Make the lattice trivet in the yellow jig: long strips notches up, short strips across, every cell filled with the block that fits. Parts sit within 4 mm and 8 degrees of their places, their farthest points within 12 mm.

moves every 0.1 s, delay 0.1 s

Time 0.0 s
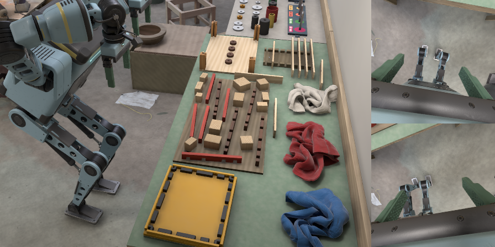C539 R443670522501600500470500405110e372627495 L456669605499600500470500404110e473639675

hold
B501499499
B502496498
B505493496
B508489494
B510486492
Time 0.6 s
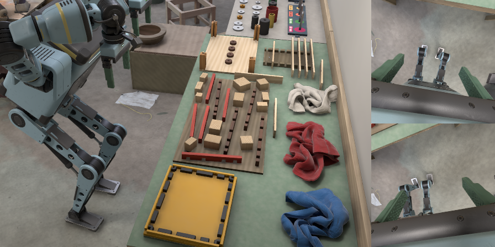C539 R443670520501600500469500405110e371627493 L456669603499600500470500405110e474639673

B512482491
B514479489
B516476487
B518473485
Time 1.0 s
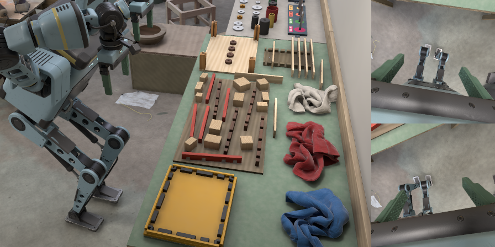C539 R443670509501600500467500406110e371627484 L458669591499600500467500406110e478639661

B520470484
B521468482
B522466482
B524465481
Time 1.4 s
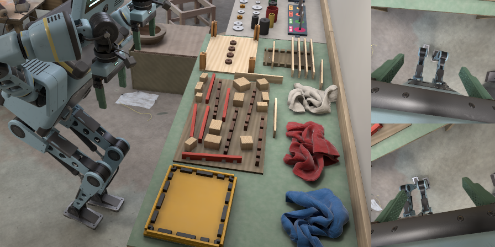C539 R442670491501600500462500407110e368627469 L461669572499600500463500407110e484639641

B525463480
B525462479
B526460478
B526460478
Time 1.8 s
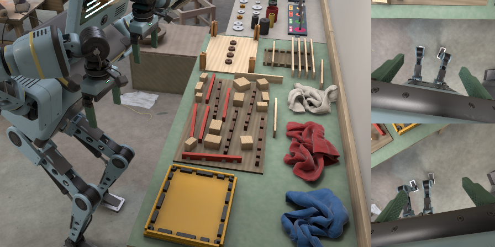C539 R438670465501600500456500410110e363627446 L463669545499600500456500410110e492639608

B526460479
B526461479
B526461479
B525462479
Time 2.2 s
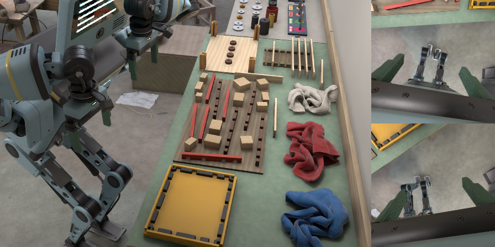C539 R434670441501600500450500413110e357627427 L464669519499600501451500413110e496639581

B524463480
B523465481
B522467482
B521469483
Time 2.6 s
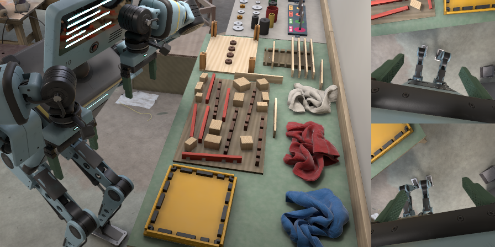C539 R429671421501600500446500416110e353627414 L463669498500600501446500416110e498639561

B519471484
B517474486
B515478488
B514481489
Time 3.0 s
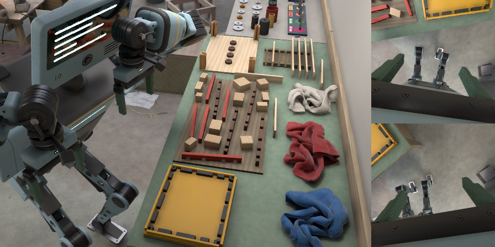C539 R423671403501600500442500419110e347627400 L461669478500600501442500418110e499639540

B511484491
B509486493
B506490495
B504494497
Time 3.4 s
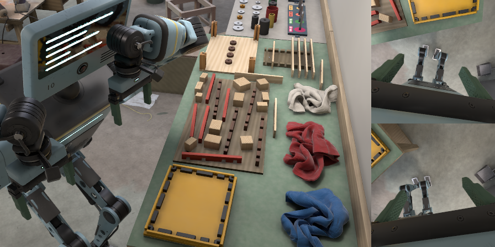C539 R420671393501600500440500420110e344627392 L460669467500600501440500420110e500639528

hold
hold
hold
hold
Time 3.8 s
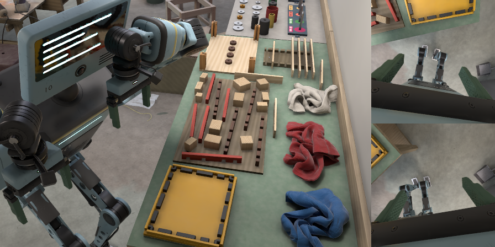C539 R419671392501600500439500421110e343627391 L459669465500600501440500420110e500639526

hold
hold
hold
L509503507500494500460
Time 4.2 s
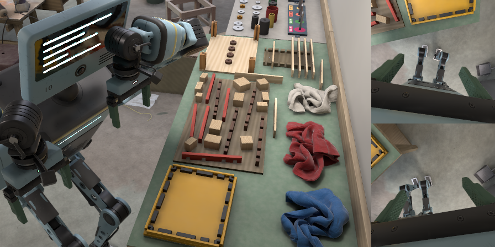C539 R419671392501600500439500421110e343627391 L459669465500600501440500420110e500639526

L519506515500486500460
L530510523500479500460
L538512529500473500500
L542514532500471500460
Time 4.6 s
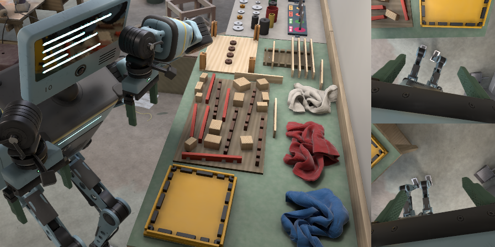C539 R419671392501600500439500421110e343627391 L471673474499600500465500406089e505643539

L543516533500470500460e510515549
L542517532500470500460e506515547
L542517532500470500465
L542518532500470500500
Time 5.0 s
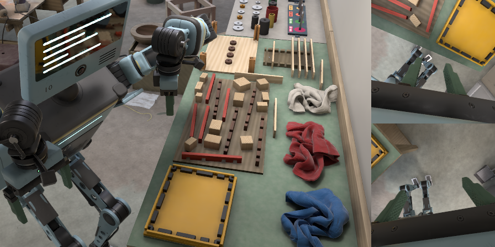C539 R419671392501600500439500421110e343627391 L487679486499600500504500400037e508648554

L542520532500470500500
L542521531500471499500
L541522530500471499500
L540524531500471500500e494519533
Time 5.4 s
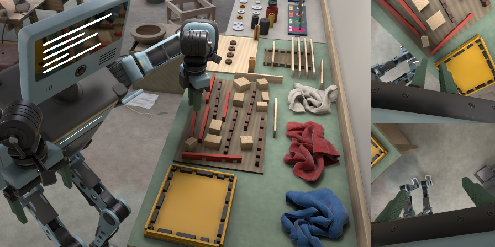C539 R419670392501600500439500421110e343627391 L505688500500600500547500412024e509658571

L539525530500472500500
L539527529500473500500
L537531528500474500500
L535534526501476500500
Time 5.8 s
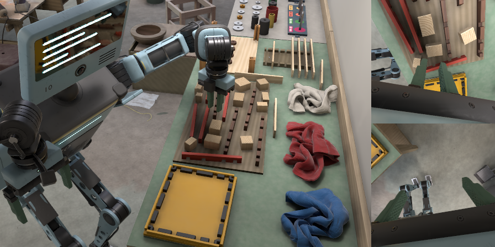C539 R419670392501600500439500421110e343627391 L522699513499600499579500438024e506667584

L533537524501477499500
L528538520500481499500
L522538517500484499500
L515531511500489500500
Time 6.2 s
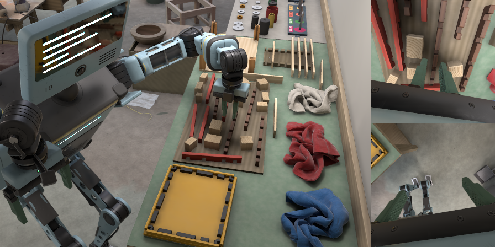C539 R419671392501600500439500421110e343627391 L535715523500600500594500466024e504675591

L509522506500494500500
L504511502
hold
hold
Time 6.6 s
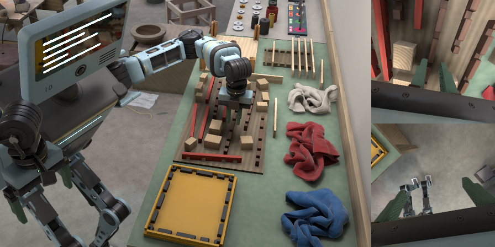C539 R419670392501600500439500421110e343627391 L538724525500600500597500474024e503679593

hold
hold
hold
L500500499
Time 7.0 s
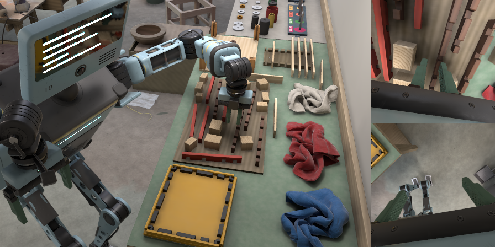C539 R419671392501600500439500421110e343627391 L538723525500600500596500474024e503679593

L504498495e502493495
L509497491500499500500e505492491
L511499489
L509503491
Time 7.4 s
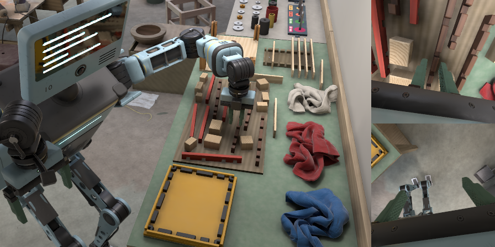C539 R419670392501600500439500421110e343627391 L541723522500600500597500474024e505676590

L506503495
hold
hold
hold
L498504502
